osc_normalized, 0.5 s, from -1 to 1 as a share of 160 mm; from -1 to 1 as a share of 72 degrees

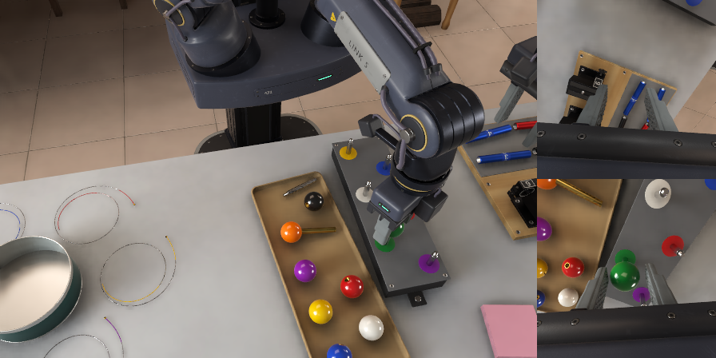R 617 -50 89, -1 0 -100, -34 94 0, 45. L 574 170 175, 0 0 -100, -99 -12 0, 45. Camera 870 -350 664, -56 22 -80, 37 93 0

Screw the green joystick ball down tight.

[0.003, -0.001, -0.004, 0.000, 0.003, 0.400, 0.17, 0.000, -0.001, 0.000, 0.000, 0.000, 0.000, 0.17]
